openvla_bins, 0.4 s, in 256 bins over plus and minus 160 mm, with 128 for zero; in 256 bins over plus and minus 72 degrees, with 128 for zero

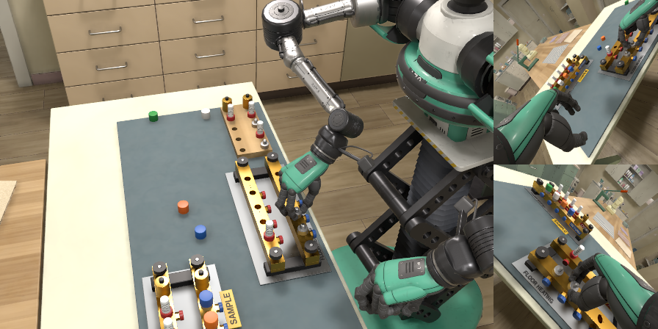R 112 103 1225, -4 77 63, -88 27 -39, 13, tips 14 32 124, 24 58 125, 7 62 124, -10 43 56, -22 41 51. L 235 234 920, 0 76 65, 98 13 -16, 42, tips 15 -18 124, 24 -75 126, 6 -75 125, -9 -40 66, -21 -39 60. Base. Camera 945, 0 -76 -65

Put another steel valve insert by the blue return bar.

128 131 131 128 128 128 0 128 128 128 128 128 128 128 128 128 128 128 128 128 128 128 128 128 128 128 128 128 110 128 128 128 128 128 128 128 128 128 128 128 128 128 128 128 128 128 128
